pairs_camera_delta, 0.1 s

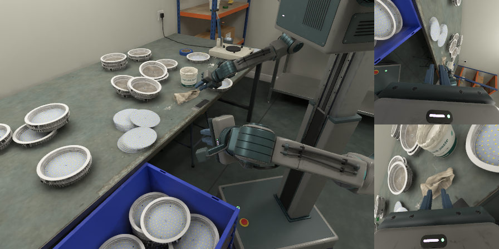R 67 -206 1270, -64 30 70, 76 33 56, 22. L 54 32 648, -38 -4 92, -20 -97 -12, 12. Camera 1412, -1 -81 -59

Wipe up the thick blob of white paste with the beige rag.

R: position x=-20 y=+8 z=-19 rotation rx=+8.0 ry=-3.3 rz=-10.0 | L: position x=+0 y=+0 z=+0 rotation rx=+0.0 ry=+0.0 rz=+0.1
